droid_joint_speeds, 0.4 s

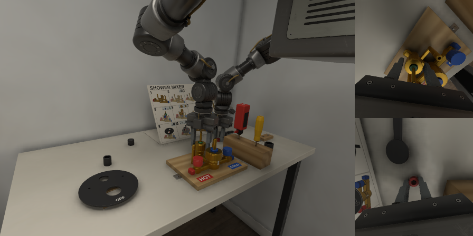R joints 73 12 -125 61 -49 2 40, 551 -188 16, 0 0 -100, -96 -27 0, 25. L joints 73 3 -112 85 -66 -15 -73, 438 37 76, -1 0 -100, -91 -41 1, 52. Torso joints 918. Base. Camera -74 506 386, 79 -54 -29, -56 -83 4

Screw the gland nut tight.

[0.00, 0.00, 0.00, 0.00, 0.00, 0.00, 0.00, 0.82, -0.16, 0.07, 0.29, -0.04, -0.20, -0.17, 1.91, 0.53, 0.000, 0.000, 0.000, 0.000]
